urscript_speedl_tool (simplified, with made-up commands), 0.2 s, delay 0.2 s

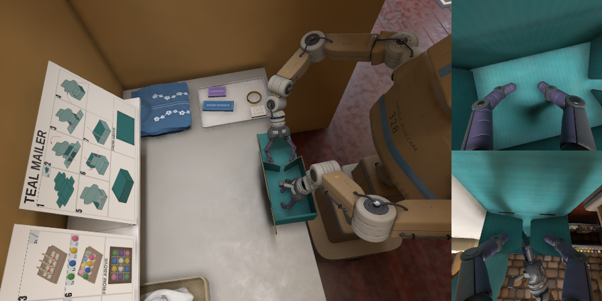R 138 1086 504, 8 64 -76, 99 1 12, 62, tips 0 -40 146, 0 39 147. L 136 1124 355, -40 92 4, 7 -1 100, 37, tips 0 27 146, 0 -26 146. Base. Camera 1942, -8 89 46, 100 9 0

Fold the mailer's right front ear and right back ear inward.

right: speedl(in_tool([0.120, 0.114, -0.118, 0.51, 0.46, -1.17]), a=5)
right: rq_move(126)
right: set_thumb([0.000, 0.000, 0.000])
right: set_index([0.000, 0.000, 0.000])
left: speedl(in_tool([0.000, 0.000, 0.000, 0.00, 0.00, 0.00]), a=5)
left: rq_move(124)
left: set_thumb([0.000, 0.000, 0.000])
left: set_index([0.000, 0.000, 0.000])
set_base([0.000, 0.000, 0.00])
